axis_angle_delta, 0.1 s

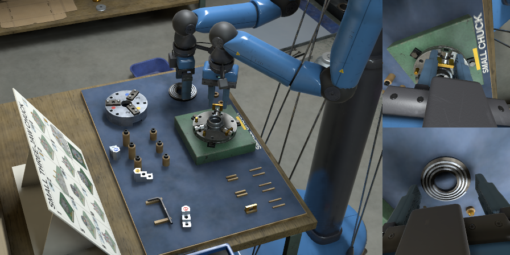R 362 -206 44, 0 0 -100, -18 -98 0, 94. L 322 -31 100, 0 0 -100, -87 50 0, 29. Base. Camera 933 1249 1250, -29 -69 -66, -93 35 4

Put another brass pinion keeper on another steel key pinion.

left position: 0.0 0.0 -0.2; gripper: 0.0
base: 0.0 0.0 0.0
